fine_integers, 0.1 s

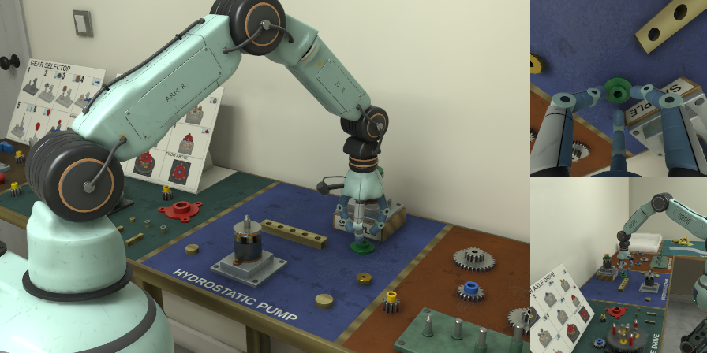R 538 -191 45, 1 0 -100, 93 36 1, 39, tips 0 -28 147, 24 14 147, -24 14 146. Base. Camera -508 -736 657, 73 57 -38, 60 -80 -3
53843,-19059,4517,17739,25835,49,3889,0,-2767,14679,2360,1358,14659,-2362,1394,14641,0,0,0

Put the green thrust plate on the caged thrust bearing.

53950,-19153,3917,17736,25830,50,3862,0,-2772,14598,2352,1348,14651,-2431,1333,14628,-9,-10,0
